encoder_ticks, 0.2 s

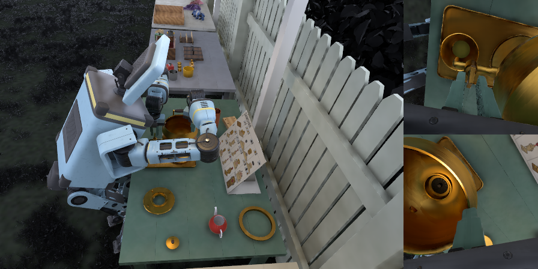R joints 130 29 -84 109 -79 98 36, 451 -93 265, 0 -1 -100, 70 -71 0, 0. L joints 119 15 -85 136 92 -94 10, 273 30 185, -1 0 -100, 94 -34 -1, 18. Torso joints 348. Base. Camera -17 -1008 1155, 37 65 -67, 90 -42 9
3523,2378,1097,3288,1146,3162,2462,0,3402,2220,1075,3590,3090,978,2166,18,348,0,0,2048

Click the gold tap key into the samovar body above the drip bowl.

3541,2410,1116,3283,1166,3188,2433,0,3440,2245,1138,3583,3168,953,2142,18,349,0,0,2048
